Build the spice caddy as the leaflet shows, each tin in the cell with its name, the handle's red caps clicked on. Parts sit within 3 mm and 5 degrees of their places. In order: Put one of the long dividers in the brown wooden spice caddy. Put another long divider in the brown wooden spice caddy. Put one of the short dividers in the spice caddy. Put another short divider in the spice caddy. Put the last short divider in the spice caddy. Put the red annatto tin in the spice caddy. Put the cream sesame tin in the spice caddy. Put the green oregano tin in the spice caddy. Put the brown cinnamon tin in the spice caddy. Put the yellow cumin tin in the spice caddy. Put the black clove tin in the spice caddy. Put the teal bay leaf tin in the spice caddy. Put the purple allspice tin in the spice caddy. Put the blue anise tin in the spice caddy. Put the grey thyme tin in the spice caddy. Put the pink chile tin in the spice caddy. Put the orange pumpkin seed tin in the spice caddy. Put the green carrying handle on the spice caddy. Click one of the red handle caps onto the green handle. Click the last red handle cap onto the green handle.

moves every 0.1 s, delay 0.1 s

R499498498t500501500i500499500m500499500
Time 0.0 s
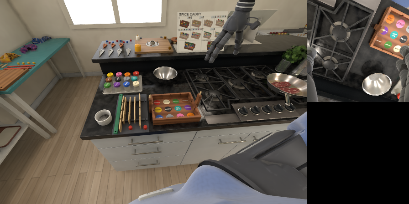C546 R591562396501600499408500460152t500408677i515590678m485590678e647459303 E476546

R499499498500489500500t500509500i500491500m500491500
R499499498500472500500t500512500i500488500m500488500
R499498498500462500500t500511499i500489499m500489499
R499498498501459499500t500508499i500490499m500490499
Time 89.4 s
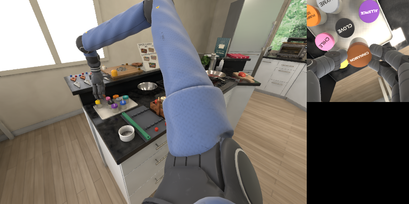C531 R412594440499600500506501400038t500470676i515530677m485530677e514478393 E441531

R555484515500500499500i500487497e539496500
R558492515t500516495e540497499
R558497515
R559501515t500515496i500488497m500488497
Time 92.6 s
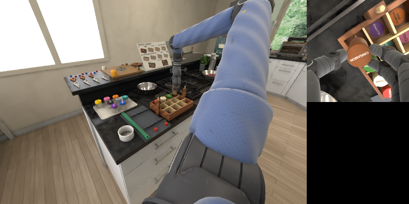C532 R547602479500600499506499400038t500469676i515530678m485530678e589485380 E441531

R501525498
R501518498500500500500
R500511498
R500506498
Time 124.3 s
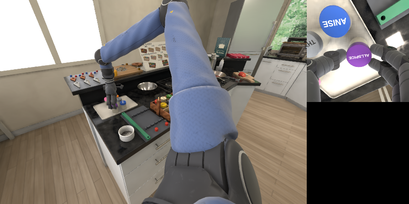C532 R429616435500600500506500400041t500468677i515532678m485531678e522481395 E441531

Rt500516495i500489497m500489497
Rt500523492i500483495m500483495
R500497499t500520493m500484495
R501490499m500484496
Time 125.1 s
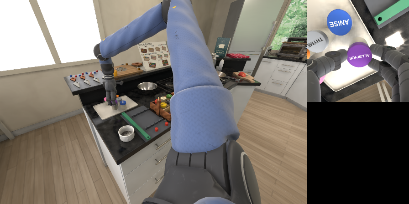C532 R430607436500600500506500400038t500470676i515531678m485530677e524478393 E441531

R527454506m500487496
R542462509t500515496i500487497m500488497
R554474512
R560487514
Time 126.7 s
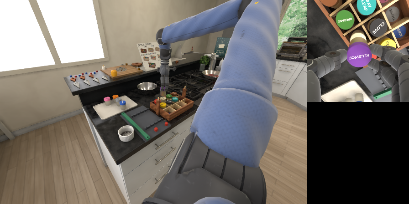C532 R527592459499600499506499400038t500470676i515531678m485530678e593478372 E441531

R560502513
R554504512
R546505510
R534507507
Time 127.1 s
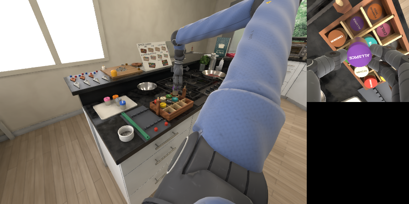C532 R550594464499600499506499400038t500470676i515531678m485530678e599479368 E441531

R524508504
R514507502
R507504500
R502502498
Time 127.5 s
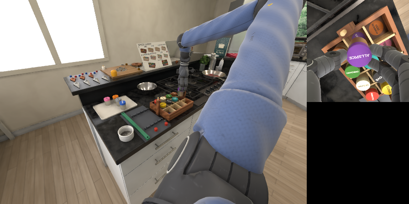C532 R557598466500600499506499400038t500470676i515531678m485530678e601480367 E441531

R500499498
hold
hold
R500506499
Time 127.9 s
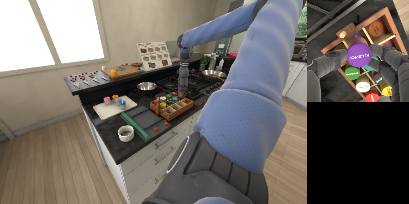C532 R558598466500600499506499400038t500470676i515531678m485530678e601480368 E441531

R499515499499500501500
R499523499
R500526499
R500524498
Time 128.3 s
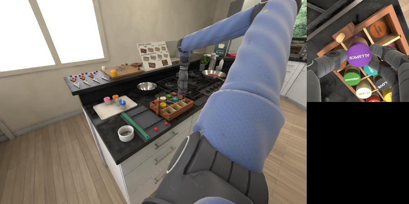C532 R557606466499600498506498400038t500470676i515531678m485530678e601483370 E441531

R501518498
R500511498
R500507498
hold
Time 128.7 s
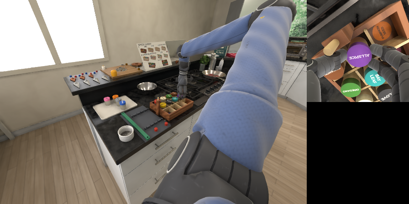C532 R557614466499600498506498400038t500470676i515531678m485530678e602488372 E441531

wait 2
Rt500507498i500494499m500495499
Rt500499500i500499500m500499500
R501498498t500499500i500501500m500501500
R501497499t500498500i500503500m500503500
R500491499t500497500i500504500m500504500
R499483498t500492500i500508500m500508500
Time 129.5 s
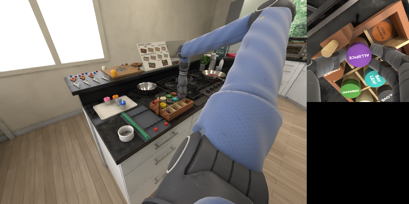C532 R557614466499600498506498400043t500467676i515533678m485532678e602488372 E441531

R496474497i500506500
R490469496
R476470494500501500500
R461476492500502500500
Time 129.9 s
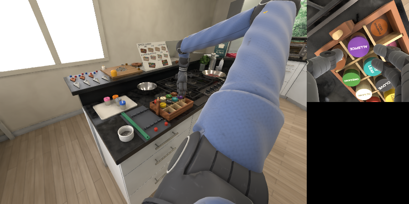C532 R554603465499600499506499400057t500460676i515539678m485539678e600482370 E441531

R449486490500502500500
R443494489499503500500
R441499488499504500500
R441502488500504500500
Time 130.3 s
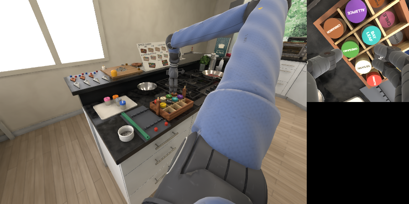C532 R531599462500600498502498400057t500459676i515539678m485539678e592483376 E441531

R441503487500504501500
R441503487500505501500
R441503488501505501500
R441503488501505501500
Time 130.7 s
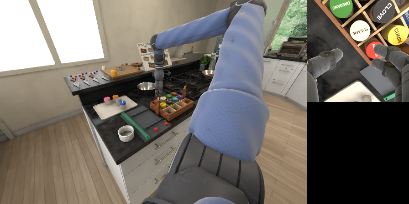C532 R506601457501600499495499400057t500459676i515539678m485539678e581486385 E441531

R441503488500505501500e463502517
R441503488500504501500e459499516
R441503487500504501500e458499514
R441502488500504502500e456498513
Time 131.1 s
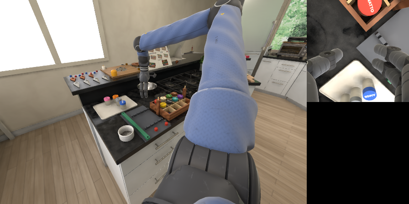C532 R480603453501600499488500401057t500459676i515539678m485539678e562484391 E441531

R443503488500504502500e456499511
R445503489500503501500e456500509
R453505490500502501500e460502508
R460506492501502501500
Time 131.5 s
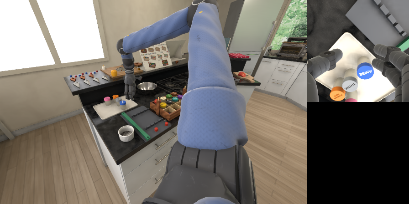C532 R458605449501600499483500402057t500459676i515539678m485539678e547482394 E441531

R470507493
R478508495500501502500
R488506497
R495504498
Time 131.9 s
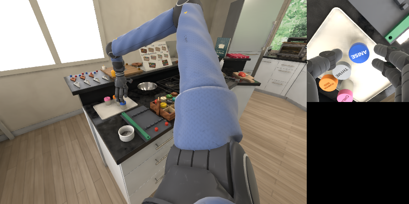C532 R444609447501600500480500402057t500459676i515539678m485539678e535483396 E441531

R499502498
hold
hold
hold
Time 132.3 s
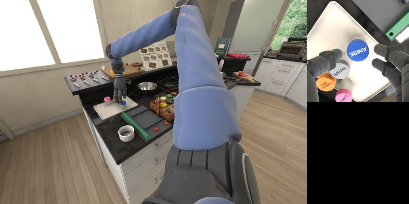C532 R442611446500600500480500402057t500459676i515539678m485539678e534484397 E441531

R501509499t500508500i500492500m500492500
R501518499t500502500i500498500m500499500
R501513500t500511498i500492499m500492499
R500503499t500505500i500495500m500496500
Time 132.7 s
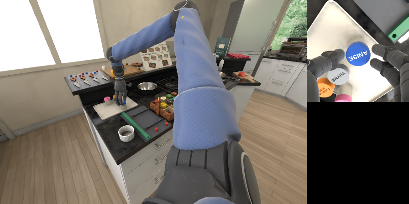C532 R443616447500600500480500402048t500465676i515535678m485535678e534486398 E441531

R500498498501500500500
Rt500497501i500501501m500497501
Rt500502500i500498500m500499500
Rt500513496i500490497m500492498
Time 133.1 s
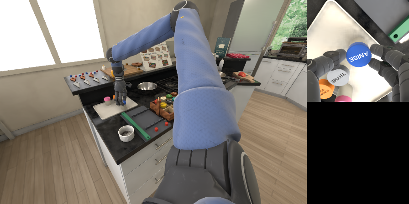C532 R442616447500600500480500402043t500466677i515532678m485532678e533486398 E441531

Rt500523492i500483495m500485495
R501497498t500523492i500482495m500482495
R501490498
R501482498t500520494m500484496
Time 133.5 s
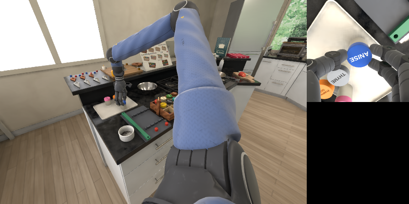C532 R443616446500600500480500402038t500470675i515530678m485530677e534486398 E441531

R503474498t500519494i500484496
R507467497t500518494m500485496
R516461494t500517495i500485496m500486496
R525459492t500516495i500486496m500487496
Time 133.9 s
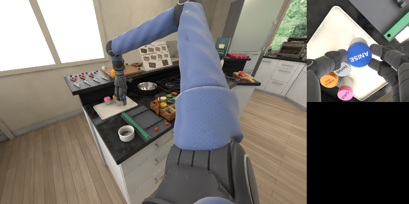C532 R446602445500600501480500402038t500470676i515530678m485530677e540480394 E441531

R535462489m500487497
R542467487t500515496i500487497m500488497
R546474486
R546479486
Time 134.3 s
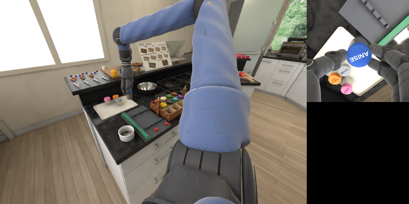C532 R460589442499600501480501402038t500470676i515530678m485530678e553476389 E441531

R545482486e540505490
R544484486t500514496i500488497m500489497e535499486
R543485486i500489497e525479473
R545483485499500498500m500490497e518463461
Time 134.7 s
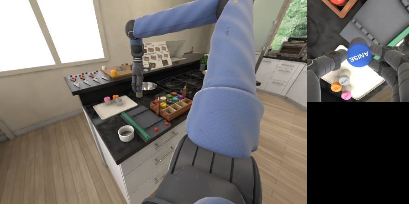C532 R481582435499600500480500402038t500469676i515530678m485530678e575473378 E441531

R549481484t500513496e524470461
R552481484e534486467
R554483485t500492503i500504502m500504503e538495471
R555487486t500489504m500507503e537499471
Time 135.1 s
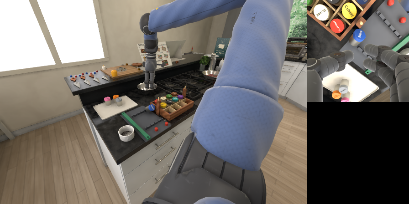C531 R501575430499600500480500402017t500481673i515521675m485521675e586465366 E441531

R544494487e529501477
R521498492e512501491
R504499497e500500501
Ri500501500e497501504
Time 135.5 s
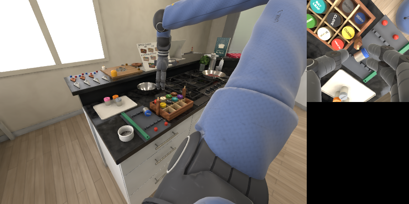C531 R515573426499600500480500402035t500471676i515528678m485528678e598465355 E441531

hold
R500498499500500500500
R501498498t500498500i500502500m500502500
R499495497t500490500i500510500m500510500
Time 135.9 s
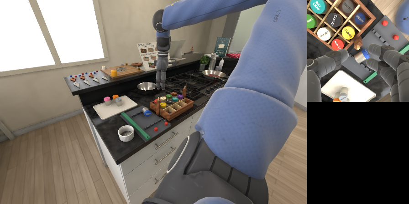C532 R515573426500600500480500402036t500470677i515528678m485528678e598464355 E441531

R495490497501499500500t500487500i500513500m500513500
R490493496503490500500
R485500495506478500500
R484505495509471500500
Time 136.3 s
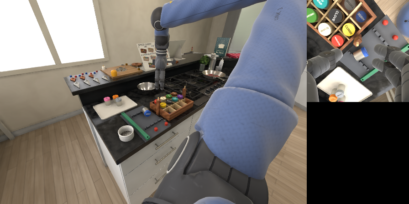C531 R512571425500600503491503400060t500458677i515541678m485540678e597463355 E441531

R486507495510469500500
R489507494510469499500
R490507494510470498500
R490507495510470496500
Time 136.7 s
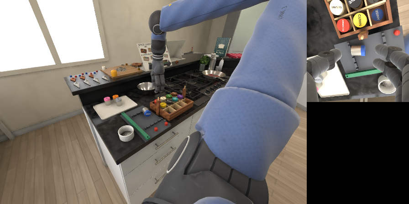C531 R506575425498599516537516409062t500457677i515542678m485541678e598462353 E441531

R491507496510470495500e510513507
R491507496510470494500e513520511
R492507496511471494500e509513506
R492507495511471492500e502503502
